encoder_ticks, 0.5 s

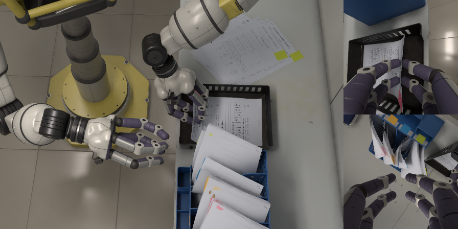R joints 33 2 -24 113 -133 63 40, 762 108 1029, 51 85 -17, -75 34 -57, 27, tips 30 -26 234, 29 27 234, -29 27 234, -29 -26 234. L joints -66 145 54 133 -115 83 -17, 598 309 804, 45 30 -84, -34 -81 -47, 0, tips 29 14 234, 29 -12 235, -29 -14 235, -29 11 235. Torso joints 539. Camera 1298 -55 2491, -39 15 -91, 36 93 0
2420,2076,1779,3337,538,2768,2499,27,30,-26,234,29,27,234,-29,27,234,-29,-26,234,1299,3699,2666,3566,734,2989,1858,0,29,14,234,29,-12,235,-29,-14,235,-29,11,235,539

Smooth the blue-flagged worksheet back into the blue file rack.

2420,2076,1779,3337,538,2768,2499,27,30,-27,234,29,26,234,-29,27,234,-29,-26,234,1299,3699,2666,3566,734,2989,1859,25,30,26,235,29,-25,235,-29,-27,234,-29,26,235,539
